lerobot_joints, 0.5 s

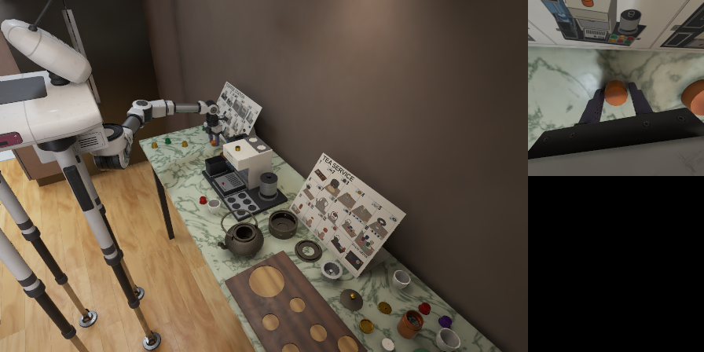R joints -62 93 102 69 83 79 -21, 798 300 17, 1 0 -100, 25 -97 0, 45. Torso joints 669. Base. Camera 193 -1096 964, 45 64 -62, 84 -54 4
{"j1.pos": -62.1, "j2.pos": 92.7, "j3.pos": 101.9, "j4.pos": 68.9, "j5.pos": 83.1, "j6.pos": 79.5, "j7.pos": -20.6, "grip.pos": 41, "t1.pos": 669.3, "forward.pos": 0.0, "left.pos": 0.0, "turn_left.pos": 0.0}

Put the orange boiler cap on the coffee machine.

{"j1.pos": -62.3, "j2.pos": 93.8, "j3.pos": 101.2, "j4.pos": 69.4, "j5.pos": 82.4, "j6.pos": 80.4, "j7.pos": -20.8, "grip.pos": 25, "t1.pos": 669.4, "forward.pos": 0.0, "left.pos": 0.1, "turn_left.pos": 0.0}
